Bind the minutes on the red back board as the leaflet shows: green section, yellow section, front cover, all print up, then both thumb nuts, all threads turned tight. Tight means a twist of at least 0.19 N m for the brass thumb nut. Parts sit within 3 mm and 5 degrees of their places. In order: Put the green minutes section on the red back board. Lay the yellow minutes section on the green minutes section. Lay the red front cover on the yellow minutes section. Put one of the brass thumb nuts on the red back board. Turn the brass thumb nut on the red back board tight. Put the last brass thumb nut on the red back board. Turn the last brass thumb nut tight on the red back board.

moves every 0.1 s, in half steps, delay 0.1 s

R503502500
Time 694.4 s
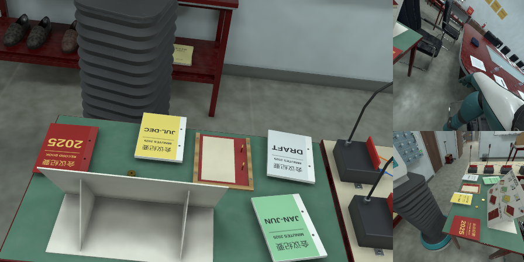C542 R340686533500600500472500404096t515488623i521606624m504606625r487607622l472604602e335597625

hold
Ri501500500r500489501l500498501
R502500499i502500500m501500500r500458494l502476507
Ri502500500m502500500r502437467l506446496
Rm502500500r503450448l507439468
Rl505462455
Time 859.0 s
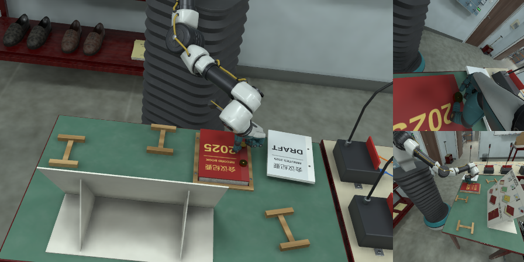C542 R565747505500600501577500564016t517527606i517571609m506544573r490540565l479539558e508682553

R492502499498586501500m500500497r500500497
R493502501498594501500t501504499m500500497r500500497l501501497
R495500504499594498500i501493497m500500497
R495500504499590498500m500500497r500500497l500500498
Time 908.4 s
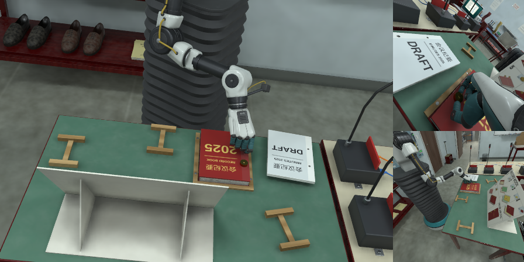C542 R563748505500600500525500403010t517529606i518563607m507543570r490540562l479540556e497701584

R501502504501578502500t503523488i505478486m500500497r500500497l500500498
R501504504501588502500t505523488i505477486m500500497l500500498
R501504504500572500500t507523487m500500497r500501497l500501498
R500504503500538500500m500500497l500501498
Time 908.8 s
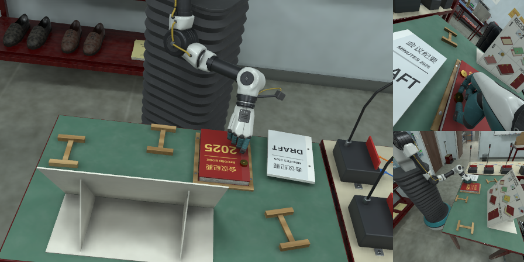C542 R563748505501600500473500404009t512530606i518563607m507543566r490540559l479540553e512702586

Rt509523487m500501498l500501498
hold
Rt510523487m500501499r500501499l500501499
R501504502498504501500t508518491i504482490
Rt503506497i501493497
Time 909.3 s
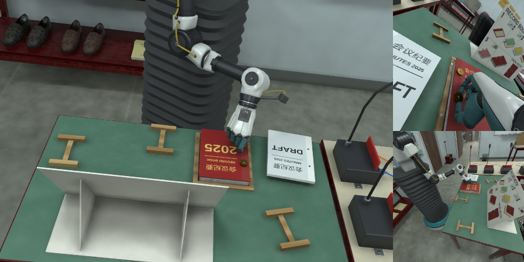C542 R563748506501600500468501405009t512530607i518563608m507545563r490541557l478541551e513702586

Rt499499500i500501500m500499501r500499501l500499501
Rt499496500i500503500
Rt499494502i500505500
R504502502500500500500t499495501i499504500
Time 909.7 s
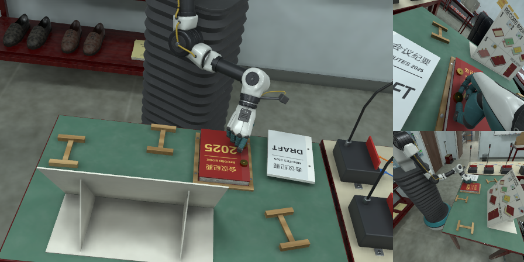C542 R563748505501600500467500406011t511528606i518564607m507544564r490541557l478541552e513702586

Rt500497500i499503500
Rt500497499i499502500
hold
Rt500498500
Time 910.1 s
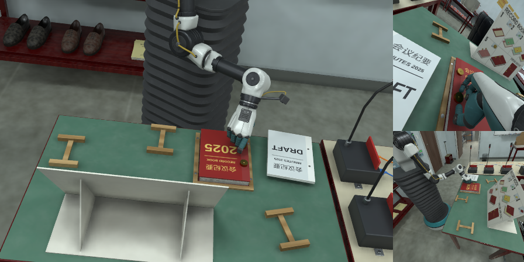C542 R563748506501600500467500406017t510524606i517568607m507544564r490540558l478541552e514702586

R500502500t500501500
Ri499501501
Rt507500500i500501501m499500510r500500508l501498507
Rt506503499i500497499m499500509r500500507l501499506
R501498502i500498500m500500506r500501504
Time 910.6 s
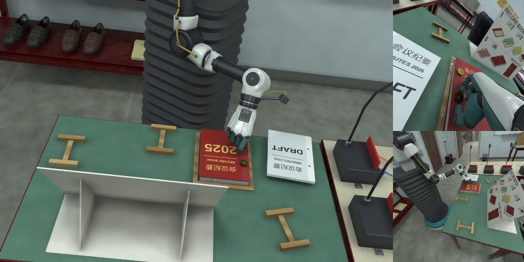C542 R563748505501600500467500406016t514524606i517568607m506543570r490540562l478539556e513702586

R501488502t501500500i500501500m500500502r500500502l500500501
R500470506t499489504i498512504l500500501
R498452513t498483511i498516510m500500502
R495442525t499491502i498510502r500500501
